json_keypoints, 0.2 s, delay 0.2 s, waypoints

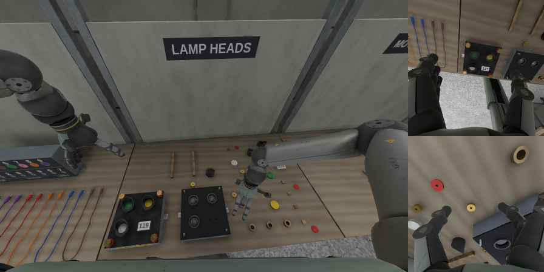R 390 -203 88, -1 0 -100, -91 41 0, 87, tips 0 -56 146, 23 103 129, 0 49 147, -23 103 129. L 425 381 390, -1 0 -100, 17 -98 0, 126, tips 0 76 145, 23 -74 147, 0 -74 147, -23 -74 147. Base. Camera 135 1 802, 69 -1 -73, -1 -100 0
{"right": {"points": [390.6, -203.2, 207.6, 438.8, -225.6, 87.3, 340.9, -181.3, 87.8], "thumb": [0.0, -56.5, 145.5], "index": [23.0, 102.6, 129.2], "middle": [0.0, 48.7, 146.8], "ring": [-23.0, 103.0, 128.6]}, "left": {"points": [425.6, 381.9, 510.2, 437.6, 309.4, 390.5, 412.2, 453.2, 389.9], "thumb": [0.0, 75.7, 144.9], "index": [23.0, -74.0, 146.6], "middle": [0.0, -74.0, 146.6], "ring": [-23.0, -74.0, 146.6]}, "base": [0.0, 0.0, 0.000]}

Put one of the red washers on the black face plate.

{"right": {"points": [449.9, -264.2, 157.6, 488.6, -263.9, 37.4, 409.9, -264.2, 37.8], "thumb": [0.0, -43.5, 142.2], "index": [23.0, 102.6, 129.0], "middle": [0.0, 30.6, 130.6], "ring": [-23.0, 103.3, 128.7]}, "left": {"points": [425.8, 381.8, 510.7, 437.8, 309.3, 390.9, 412.4, 453.2, 390.5]}, "base": [0.1, 0.0, 0.000]}
